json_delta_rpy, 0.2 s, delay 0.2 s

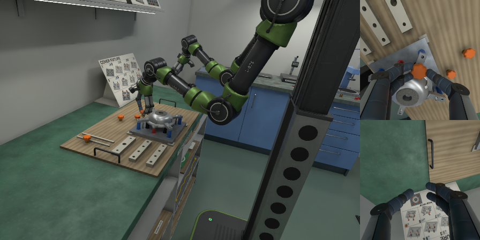R 593 -435 203, 38 14 -92, 7 98 18, 24, tips 0 -21 145, 12 20 147, -12 20 147. L 574 57 125, 0 0 -100, 87 -50 0, 23, tips 0 20 144, 12 -21 146, -12 -19 146. Base. Camera 142 983 560, 23 -88 -41, -94 -31 12

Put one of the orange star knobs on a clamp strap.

{"left": {"position": {"x": 0.3, "y": 0.1, "z": -3.0}, "grip": 0.06}}
